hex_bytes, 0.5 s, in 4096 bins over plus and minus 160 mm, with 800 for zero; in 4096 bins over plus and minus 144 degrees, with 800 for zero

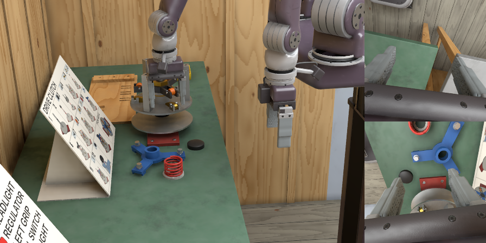R -64 664 1576, 1 100 1, -99 1 -14, 74. L 198 606 1238, 0 100 0, 9 0 -100, 94. Base. Camera 856, -1 42 91, 100 3 0

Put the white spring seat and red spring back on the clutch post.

B9B846C7C80180161035B800804801800800800000800800800
